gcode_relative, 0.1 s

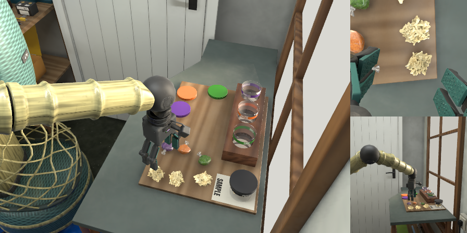R 701 -427 912, 1 0 -100, -66 -75 0, 86. Camera 713 -983 1631, 4 70 -71, 100 -4 1

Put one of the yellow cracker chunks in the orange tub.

G91 G1 X-5.7 Y-4.7 Z-8.1 A0.3 B-0.1 C0.9 S85.8
